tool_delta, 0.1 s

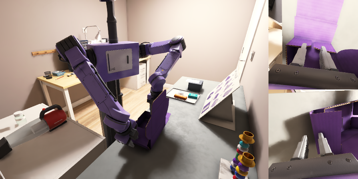R -17 464 469, 24 89 39, 46 -45 76, 30. L 118 465 688, 0 100 -1, 86 0 -52, 38. Base. Camera 535, -1 41 91, 100 2 0

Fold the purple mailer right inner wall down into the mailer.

R499500501500500500501 L501497510501501500502 B500500500
